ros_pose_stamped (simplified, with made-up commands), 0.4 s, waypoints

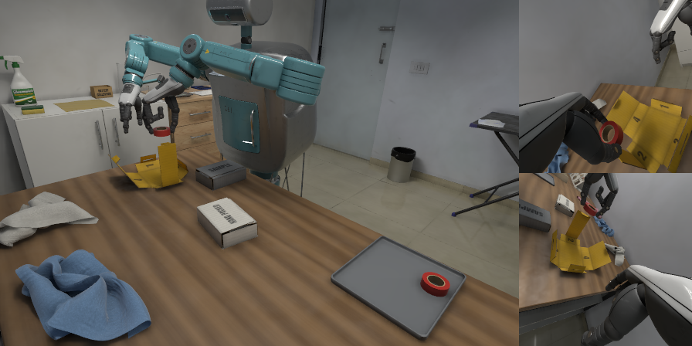R 458 -206 113, 0 0 -100, 82 57 0, 56, tips 15 -2 124, 15 95 126, 7 44 74. L 513 65 169, 0 0 -100, -86 51 0, 24, tips 15 -20 124, 15 -72 125, 6 -45 63. Base. Camera 948 803 408, -69 -60 -40, -67 74 3
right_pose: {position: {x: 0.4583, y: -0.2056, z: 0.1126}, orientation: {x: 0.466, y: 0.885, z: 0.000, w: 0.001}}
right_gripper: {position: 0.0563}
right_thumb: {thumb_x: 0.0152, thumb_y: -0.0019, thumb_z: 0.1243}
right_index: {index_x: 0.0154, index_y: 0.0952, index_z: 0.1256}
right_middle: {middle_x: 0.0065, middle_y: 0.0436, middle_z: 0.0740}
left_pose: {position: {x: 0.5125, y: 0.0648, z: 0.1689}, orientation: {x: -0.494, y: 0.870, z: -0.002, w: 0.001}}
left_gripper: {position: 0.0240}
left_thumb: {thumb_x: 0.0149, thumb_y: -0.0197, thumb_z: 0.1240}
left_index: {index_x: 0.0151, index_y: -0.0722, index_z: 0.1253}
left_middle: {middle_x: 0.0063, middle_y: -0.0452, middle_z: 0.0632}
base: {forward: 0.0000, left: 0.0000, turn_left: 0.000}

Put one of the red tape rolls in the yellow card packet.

right_pose: {position: {x: 0.4586, y: -0.2053, z: 0.1126}, orientation: {x: 0.466, y: 0.885, z: 0.000, w: 0.001}}
right_gripper: {position: 0.0568}
right_thumb: {thumb_x: 0.0150, thumb_y: -0.0013, thumb_z: 0.1243}
right_index: {index_x: 0.0154, index_y: 0.0956, index_z: 0.1256}
right_middle: {middle_x: 0.0065, middle_y: 0.0437, middle_z: 0.0737}
left_pose: {position: {x: 0.5139, y: 0.0252, z: 0.1001}, orientation: {x: -0.458, y: 0.889, z: -0.003, w: -0.002}}
left_gripper: {position: 0.0087}
left_thumb: {thumb_x: 0.0158, thumb_y: -0.0306, thumb_z: 0.1220}
left_index: {index_x: 0.0163, index_y: -0.0615, index_z: 0.1234}
left_middle: {middle_x: 0.0063, middle_y: -0.0446, middle_z: 0.0640}
base: {forward: 0.0000, left: -0.0001, turn_left: 0.000}
